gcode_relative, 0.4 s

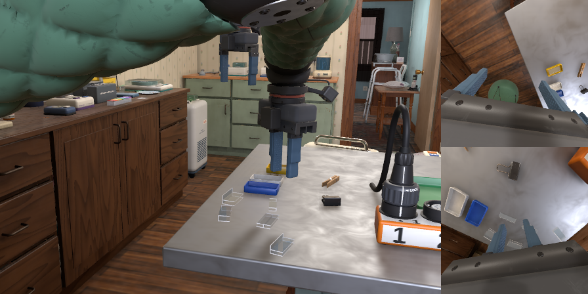R 663 -377 82, 1 0 -100, -11 -99 0, 36. L 852 0 210, 0 0 -100, 0 -100 0, 110. Camera 115 -923 300, 58 78 -23, 81 -59 1

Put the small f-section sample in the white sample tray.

T1 G91 G1 X-63.0 Y-65.3 Z-2.8 A-0.3 B0.0 C15.2 S36.2
T2 G91 G1 X0.2 Y0.2 Z-0.1
